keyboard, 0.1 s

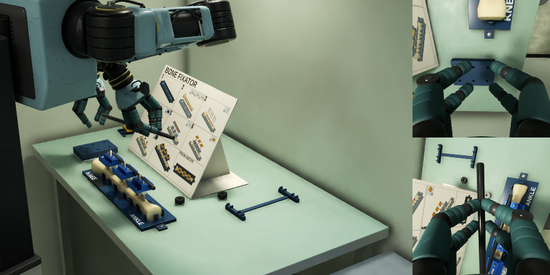R -141 572 1488, 49 87 -2, -64 35 -69, 0, tips 18 -6 130, 19 6 130, -19 11 131, -19 -10 131. L -347 656 1779, 1 100 0, -85 0 -53, 24, tips 19 20 131, 19 -20 131, -19 -19 131, -19 20 131. Base. Camera 795, 0 37 93, 100 0 0

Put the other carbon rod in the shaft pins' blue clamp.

R> a13 f18 s1 e3 l1
